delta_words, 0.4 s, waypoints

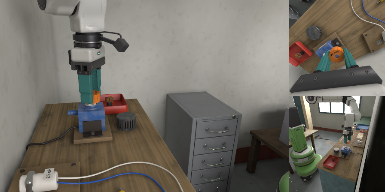R -131 196 573, 0 100 0, -18 -1 -98, 43. Camera 1100, 1 32 95, 100 -2 0

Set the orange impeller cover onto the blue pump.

R left 12 down 8 away 47 ccw 26 close 7
